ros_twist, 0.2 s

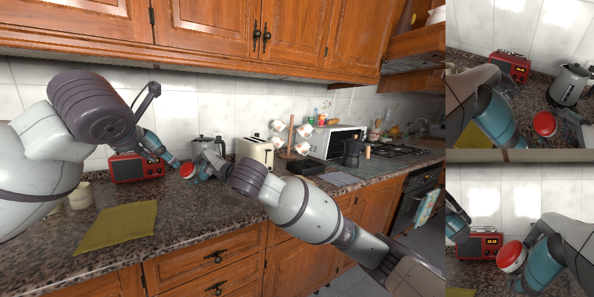R 781 -127 153, 60 50 -63, 79 -26 55, 35, tips 21 21 153, 21 96 154, 8 56 79. L 733 -31 236, 33 -58 -75, -88 -48 -1, 92, tips 21 -2 153, 30 -114 154, 6 -114 154. Camera 262 -35 387, 89 -36 -26, -38 -93 0

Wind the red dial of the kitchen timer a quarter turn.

right_twist: {linear: {x: 0.000, y: 0.000, z: 0.000}, angular: {x: 0.00, y: 0.00, z: 0.00}}
right_gripper: {position: 0.020}
right_thumb: {thumb_x: 0.000, thumb_y: 0.000, thumb_z: 0.000}
right_index: {index_x: 0.000, index_y: 0.000, index_z: 0.000}
right_middle: {middle_x: 0.000, middle_y: 0.000, middle_z: 0.000}
left_twist: {linear: {x: 0.027, y: -0.054, z: -0.030}, angular: {x: 0.00, y: 0.00, z: 0.00}}
left_gripper: {position: 0.084}
left_thumb: {thumb_x: -0.001, thumb_y: -0.021, thumb_z: 0.000}
left_index: {index_x: 0.000, index_y: 0.025, index_z: 0.002}
left_middle: {middle_x: 0.000, middle_y: 0.022, middle_z: 0.000}
